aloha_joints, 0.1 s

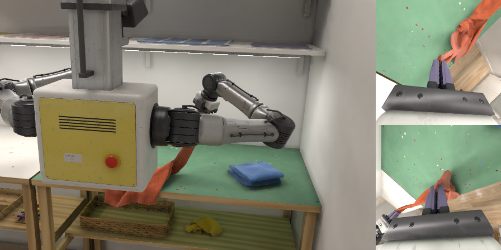R joints 72 54 -56 114 85 -88 91, 515 -234 1037, 26 31 -91, -52 -75 -41, 3. L joints 87 50 -77 104 104 -79 4, 523 192 1035, 4 -42 -91, -77 -59 25, 4. Torso joints 357. Base. Camera -984 -388 1456, 95 13 -29, 14 -99 3
[1.524, 0.880, -1.344, 1.815, 1.817, -1.388, 0.066, 0.04, 1.250, 0.941, -0.971, 1.982, 1.488, -1.535, 1.583, 0.03, 0.357, 0.000, 0.000, 0.000]

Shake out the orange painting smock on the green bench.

[1.542, 0.976, -1.308, 1.844, 1.880, -1.377, 0.148, 0.06, 1.257, 0.972, -0.933, 1.981, 1.544, -1.515, 1.479, 0.00, 0.357, 0.000, 0.000, 0.000]
